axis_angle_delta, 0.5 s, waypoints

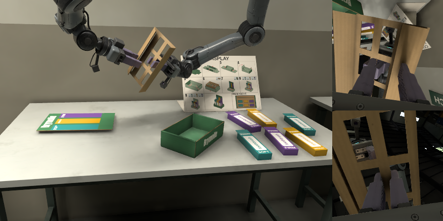R 304 81 292, -1 96 27, -87 13 -48, 15. L 358 120 297, -28 -87 -41, 81 -44 37, 40. Base. Camera -410 855 481, 60 -72 -34, -76 -65 3

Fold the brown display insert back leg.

right position: 0.0 0.0 0.1; rotation: 0.36 -0.83 -0.42 0.2; gripper: 0.9
left position: -0.1 0.2 0.0; rotation: 0.79 -0.09 -0.60 0.2; gripper: 4.0
base: 0.0 0.0 0.0
